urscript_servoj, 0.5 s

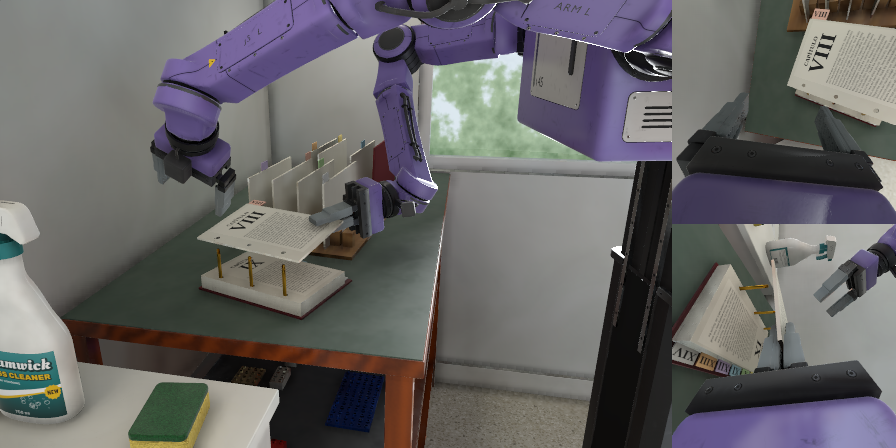R joints 86 28 41 113 -63 81 17, 500 -30 119, 85 51 -14, 8 14 99, 8. L joints 106 12 37 55 13 -50 76, 688 52 208, 21 -62 -76, -87 24 -44, 94. Torso joints 819. Base. Camera 464 862 436, 1 -94 -34, -100 0 -1
servoj([1.4951, 0.4945, 0.7091, 1.9673, -1.0997, 1.4135, 0.2908]) # right
rq_move(233) # right
servoj([1.8584, 0.2055, 0.6490, 0.9594, 0.2331, -0.8699, 1.3300]) # left
rq_move(0) # left
set_torso([0.819])
set_base([0.000, 0.000, 0.0000])

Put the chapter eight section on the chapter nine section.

servoj([1.3761, 0.4223, 0.6956, 1.8113, -1.1734, 1.4423, 0.3516]) # right
rq_move(255) # right
servoj([1.8578, 0.2056, 0.6494, 0.9587, 0.2334, -0.8708, 1.3297]) # left
set_base([0.000, 0.000, -0.0001])
